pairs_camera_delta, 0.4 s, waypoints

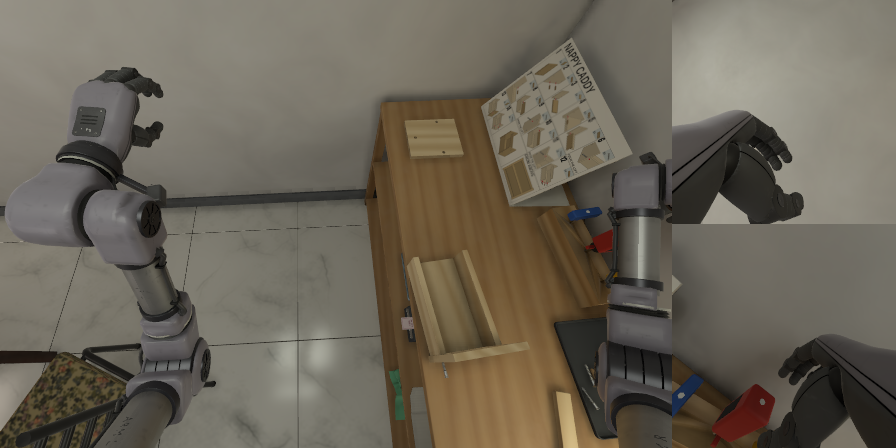R 677 1 618, 11 48 87, 99 -13 -5, 66, tips 15 6 125, 24 87 126, 5 87 126, -14 88 121, -36 87 109. L -294 -185 474, -4 -40 92, -9 91 40, 36, tips 15 -22 124, 23 -72 125, 5 -72 126, -13 -72 122, -33 -73 110. Base. Head 0 66. Camera 1608, 0 -41 -91

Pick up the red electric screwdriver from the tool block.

R: position x=+3 y=-15 z=+8 rotation rx=+1.0 ry=-4.6 rz=+3.5 grip=-1 thumb thumb_x=+0 thumb_y=+0 thumb_z=+0 index index_x=+0 index_y=-1 index_z=+0 middle middle_x=+0 middle_y=+0 middle_z=+0 ring ring_x=+0 ring_y=+0 ring_z=+0 little little_x=+0 little_y=+0 little_z=+1 | L: position x=+0 y=+0 z=+0 rotation rx=-0.1 ry=+0.0 rz=+0.0 grip=-1 thumb thumb_x=+0 thumb_y=+1 thumb_z=+0 index index_x=+0 index_y=+0 index_z=+0 middle middle_x=+0 middle_y=+0 middle_z=-1 ring ring_x=+0 ring_y=+0 ring_z=+0 little little_x=+0 little_y=+0 little_z=+0 | base forward=+0 left=+0 turn_left=+0.0
